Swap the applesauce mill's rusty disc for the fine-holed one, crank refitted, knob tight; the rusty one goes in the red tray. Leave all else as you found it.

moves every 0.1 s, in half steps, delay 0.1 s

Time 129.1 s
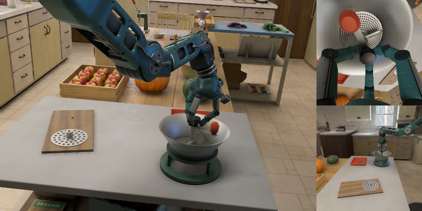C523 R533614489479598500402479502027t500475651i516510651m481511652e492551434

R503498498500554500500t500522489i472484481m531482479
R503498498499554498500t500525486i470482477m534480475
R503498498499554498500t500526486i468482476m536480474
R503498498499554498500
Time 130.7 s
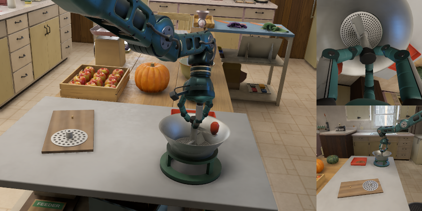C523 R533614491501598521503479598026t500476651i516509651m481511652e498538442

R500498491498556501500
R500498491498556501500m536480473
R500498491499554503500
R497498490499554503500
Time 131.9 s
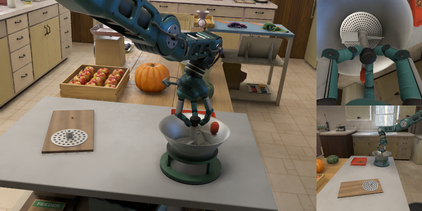C523 R534614491520598509588478541026t500476651i516509651m482511652e500538440

R493498492499554503500i468483477m536481473
R493498492499554503500i468483477m536481473
R493498495501556502500i468483477m536481473
R493498495501556502500i468483477m536481473
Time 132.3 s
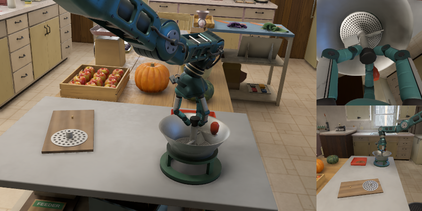C523 R534614490522598501597478505026t500475651i516509651m482511652e500540438

R493496495502554503500i468483477m536481473
R491498496502552503500i468483477m536482473
R496498497500500500500t500526486i468483477m536482473
Ri468483477m536482473
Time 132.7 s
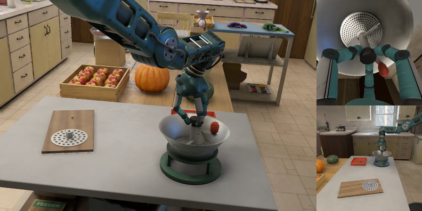C523 R534614490521598493593478470026t500475651i517510651m482510652e499544436

Ri468483478m535482474
Ri468483477m536482473
Ri468483477m536482473
Ri468483477m536482473
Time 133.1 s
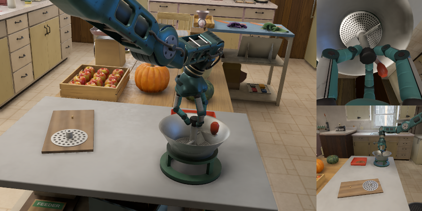C523 R534614490522597494595477478026t500475651i516510651m482510652e499543437

R496498497501506502500i468483477m536482473
R496502497501516502500i468483477m536482473
R496504497501524502500i468483477m536482473
R496506497501526502500i469483478m536482474
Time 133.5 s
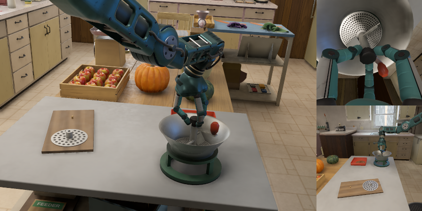C523 R534614490522597493593477472026t500476651i516509651m482510652e499543437

R496506497501522502500i469483478m536482474
Ri469483478m536482474
R500500500500496500500i469483478m536483474
Ri469483478m536483473
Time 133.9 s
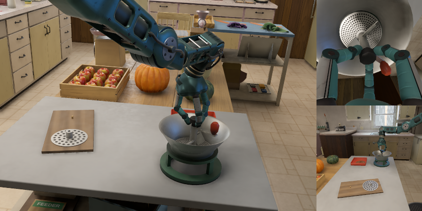C523 R535614490521597491591477464026t500475651i516509651m482510652e499543436

Ri470483478m536483473
Ri470483479m536483474
Rm536483474
Rt500516493i482490490m522490488
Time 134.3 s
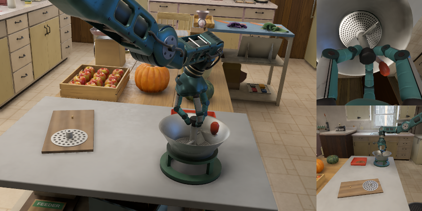C523 R535614490522597492592477469026t500475651i516509651m482510652e499543437

R497498499t500502499i498499499m502499499
Rt500499500i501500500m499500500
R500498500t500499500i501500500
R500498500t500499500i501500500m499501500
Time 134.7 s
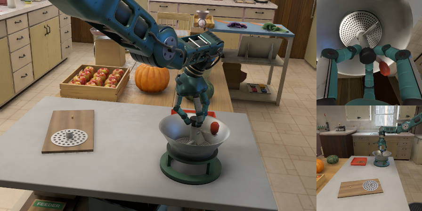C523 R534614490522597492592477468030t500473652i518510652m481511652e499543437

Rt500498500m498501500
R500494500t500492500i510506500m490506500
R500482500t500486500i516509500m487507500
R499464498500506500500t500490500i513508500
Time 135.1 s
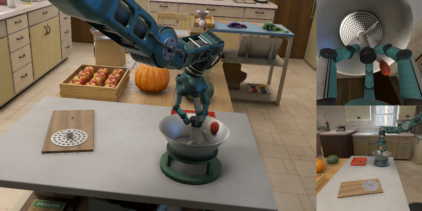C523 R534614490521597492592477467037t500470652i521512652m477513652e499543436

R497442495501518502500t500497500i507504500
R491430484501536502500
R480434468501556502500
R468444456498570501500
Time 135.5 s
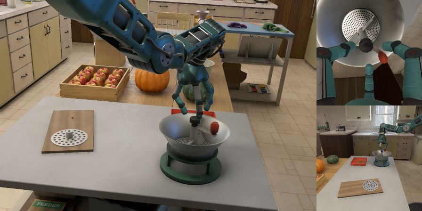C523 R534603489519598490587478455060t500461652i533519652m467519652e498547434

R463454450498572501500
R465464453497562499500
R471478461497542499500
R481488474497524499500
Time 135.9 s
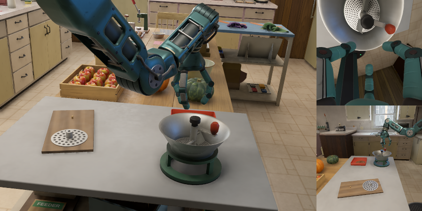C523 R526593479513598482558478421061t500461652i534519652m467519652e492557427

hold
hold
hold
hold
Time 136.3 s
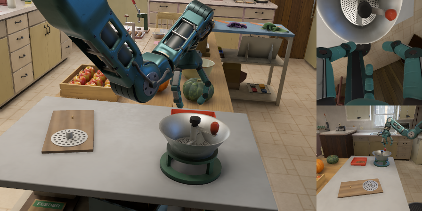C523 R524592476511597480549477416061t500461652i534519652m467519652e490560425

hold
hold
hold
hold
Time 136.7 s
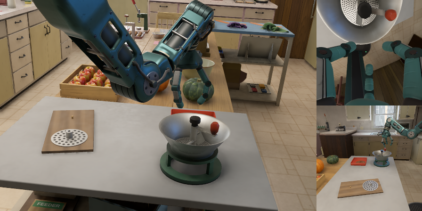C523 R524592476511597480549477416061t500461652i534519652m467519652e490560425

hold
hold
hold
hold
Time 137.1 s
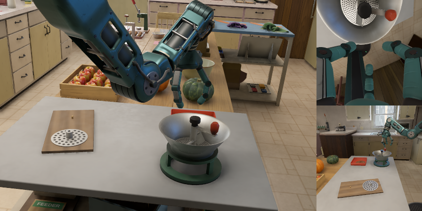C523 R524592476511597480549477416061t500461652i534519652m467519652e490560425

done
